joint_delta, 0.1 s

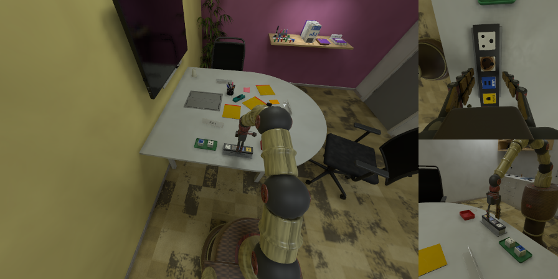R joints -2 42 23 74 0 41 -83, 708 24 83, 0 0 -100, 100 -8 0, 73. Torso joints 249. Camera 56 199 984, 61 6 -79, 9 -100 0

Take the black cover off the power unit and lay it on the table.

R501512502494507493494477
